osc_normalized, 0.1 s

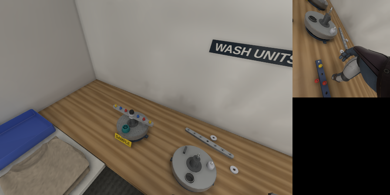R 421 -274 126, 0 1 -100, 79 61 0, 50, tips 13 8 105, 20 71 105, 6 71 106, -9 34 55, -18 33 50. Base. Camera 123 41 696, 66 41 -63, 52 -85 0

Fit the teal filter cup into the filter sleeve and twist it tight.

[-0.034, -0.095, -0.011, -0.006, 0.000, 0.061, -0.26, 0.000, 0.000, 0.000, 0.000, 0.000, 0.000, 0.000, 0.000, 0.000, 0.000, 0.000, 0.000, 0.000, 0.000, 0.000, 0.000, 0.000, 0.000]
